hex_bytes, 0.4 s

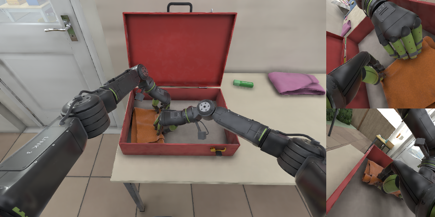R -15 572 377, -41 91 2, -91 -42 3, 3, tips 15 33 124, 22 51 126, 2 52 127, -13 47 122, -28 49 109. L -12 575 495, -9 100 0, -100 -9 4, 2, tips 16 -34 124, 22 -51 126, 4 -51 127, -13 -47 122, -27 -49 110. Base. Head 0 48. Camera 612, 0 74 67, 100 0 0

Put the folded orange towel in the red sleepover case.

8037DF802800800800FFF80080080080080080080080080080080080080080080080A7E480B800800800FFF800800800800800800800800800800800800800800800800800800800800
